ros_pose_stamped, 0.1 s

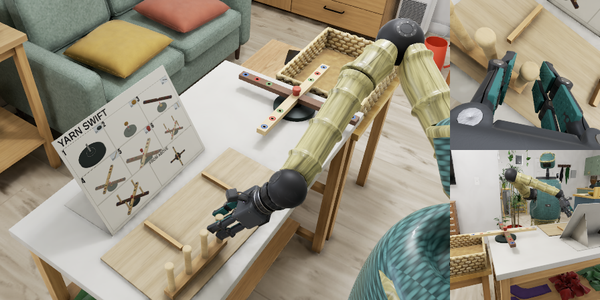R 523 173 99, 49 43 -76, 66 -75 0, 36. Base. Camera -99 581 1051, 61 -41 -68, -55 -83 1
pose: {position: {x: 0.5235, y: 0.1734, z: 0.0992}, orientation: {x: -0.878, y: -0.328, z: -0.326, w: 0.123}}
gripper: {position: 0.0358}
base: {forward: 0.0000, left: 0.0000, turn_left: 0.000}

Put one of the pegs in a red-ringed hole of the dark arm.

pose: {position: {x: 0.5228, y: 0.1737, z: 0.0750}, orientation: {x: -0.878, y: -0.329, z: -0.327, w: 0.123}}
base: {forward: 0.0001, left: 0.0000, turn_left: 0.000}
